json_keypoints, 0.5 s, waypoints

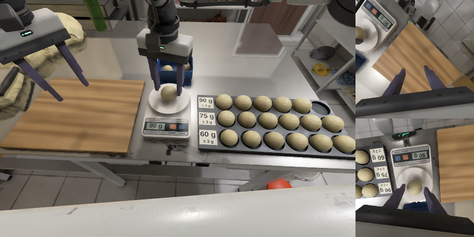R 488 2 83, 0 0 -100, 38 92 0, 64. L 452 268 136, 0 0 -100, -71 70 0, 64. Base. Head -4 56. Camera 141 -5 419, 56 -4 -83, -7 -100 0
{"right": {"points": [488.2, 1.9, 202.5, 471.9, -37.2, 82.6, 504.2, 40.9, 82.4]}, "left": {"points": [452.3, 267.6, 256.3, 422.3, 297.7, 136.4, 482.2, 238.6, 136.2]}, "base": [0.0, 0.0, 0.000], "head": [-0.069, 0.977]}

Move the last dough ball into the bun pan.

{"right": {"points": [487.8, 1.6, 183.8, 472.2, -35.9, 63.8, 503.4, 39.4, 63.9]}, "left": {"points": [452.0, 267.6, 256.4, 422.1, 297.6, 136.4, 482.1, 238.4, 136.3]}, "head": [-0.069, 0.976]}
